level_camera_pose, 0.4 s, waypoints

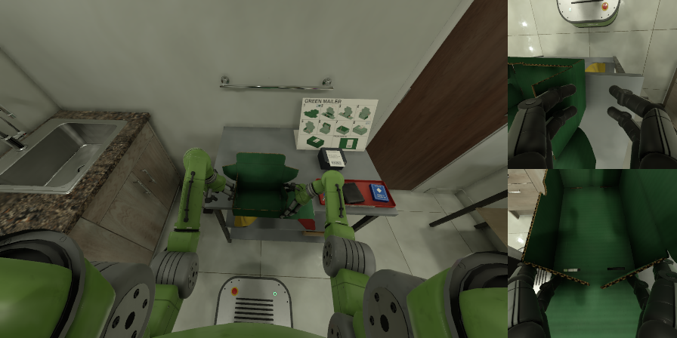R 141 744 378, -65 76 4, 7 0 100, 126, tips 18 -80 144, 18 88 140, -18 62 148, -18 -57 148. L -136 656 367, 18 98 6, -98 18 8, 46, tips 18 31 147, 18 -31 146, -18 -31 146, -18 32 147. Base. Camera 1573, 0 79 61, 100 0 0
R535686344435576504507500600126t500500500i500500500m500500500r500500500 L466664342518598506402518508046t500500500i500500500m500500500r500500500 B500500500

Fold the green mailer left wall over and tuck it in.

R534689344435576504507500600126t501512505i500494504m500492502r500506502 L470664342518598506402518507048t500501500i500498500m500500501
